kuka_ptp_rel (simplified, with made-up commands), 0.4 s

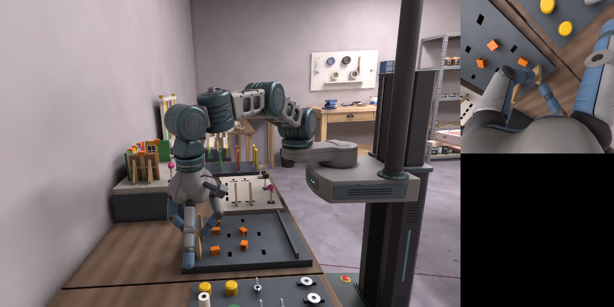R joints -12 -45 60 43 19 81 35, 538 437 79, 0 -9 -100, 100 5 0, 18, tips 0 -19 157, 124 0 138, 0 18 157, -124 0 138. Torso joints 574. Base. Camera 421 988 402, 5 -97 -24, -100 -4 -5

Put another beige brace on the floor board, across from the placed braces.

PTP_REL {A1 0.21, A2 -0.25, A3 0.18, A4 -0.08, A5 -0.28, A6 -0.11, A7 0.33}
GRIP(4.2)
SET_thumb({thumb_x 0.0, thumb_y 5.1, thumb_z 0.1})
SET_middle({middle_x 0.0, middle_y -5.0, middle_z 0.1})
